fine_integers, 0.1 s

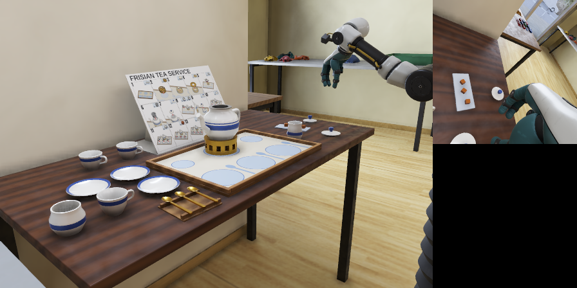R 625 -364 201, 0 0 -100, 83 -55 0, 36, tips 15 21 124, 23 72 125, 6 73 125, -10 40 66, -21 39 60. Base. Camera 12 951 396, 65 -70 -30, -74 -68 -2
62543,-36385,20055,-27657,-14816,-10,3628,1496,2110,12450,2349,7221,12524,594,7254,12516,-969,4033,6615,-2141,3915,5981,0,0,0

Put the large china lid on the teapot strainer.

62373,-36270,19047,-27656,-14818,-10,3648,1509,2083,12452,2374,7277,12538,592,7274,12522,-970,4032,6664,-2118,3894,6025,5,8,-4
